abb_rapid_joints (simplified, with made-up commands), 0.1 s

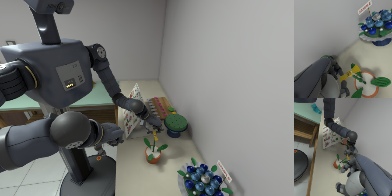R joints 87 62 -85 112 115 -65 -45, 440 -180 404, 0 1 -100, 0 100 1, 17, tips 15 24 124, 16 69 125, 6 43 74, -10 40 66, -21 39 60. L joints 19 7 -33 105 -17 -99 59, 518 126 208, 0 -1 -100, -85 -53 0, 6, tips 18 -31 107, 18 -61 108, 7 -45 65, -10 -42 57, -22 -41 52. Torso joints 869. Base. Camera 664 -408 802, -30 79 -53, 92 38 5
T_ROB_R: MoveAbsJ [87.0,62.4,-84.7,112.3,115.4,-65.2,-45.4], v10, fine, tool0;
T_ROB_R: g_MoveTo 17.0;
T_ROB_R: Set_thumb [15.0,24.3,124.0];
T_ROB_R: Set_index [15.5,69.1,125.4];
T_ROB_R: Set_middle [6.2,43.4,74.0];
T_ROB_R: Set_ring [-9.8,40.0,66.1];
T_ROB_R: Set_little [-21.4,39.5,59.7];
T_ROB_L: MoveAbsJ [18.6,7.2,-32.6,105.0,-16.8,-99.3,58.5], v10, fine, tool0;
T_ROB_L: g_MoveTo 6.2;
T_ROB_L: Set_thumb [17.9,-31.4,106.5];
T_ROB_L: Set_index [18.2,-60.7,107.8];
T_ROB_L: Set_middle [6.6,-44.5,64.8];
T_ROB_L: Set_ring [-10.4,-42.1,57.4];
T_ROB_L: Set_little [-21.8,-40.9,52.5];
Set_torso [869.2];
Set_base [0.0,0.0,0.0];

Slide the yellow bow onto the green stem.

T_ROB_R: MoveAbsJ [87.0,62.3,-84.7,112.2,115.3,-65.2,-45.3], v10, fine, tool0;
T_ROB_R: g_MoveTo 17.2;
T_ROB_R: Set_thumb [15.1,24.1,124.1];
T_ROB_R: Set_index [15.4,68.8,125.3];
T_ROB_R: Set_middle [5.8,43.9,73.5];
T_ROB_R: Set_ring [-9.8,40.0,65.9];
T_ROB_R: Set_little [-20.9,39.4,59.5];
T_ROB_L: MoveAbsJ [17.8,10.5,-34.9,105.6,-14.5,-94.9,60.6], v150, fine, tool0;
T_ROB_L: g_MoveTo 0.0;
T_ROB_L: Set_thumb [17.7,-34.2,104.5];
T_ROB_L: Set_index [19.0,-55.7,105.5];
T_ROB_L: Set_middle [6.6,-44.6,64.8];
T_ROB_L: Set_ring [-10.6,-42.3,57.1];
T_ROB_L: Set_little [-21.1,-40.0,53.2];
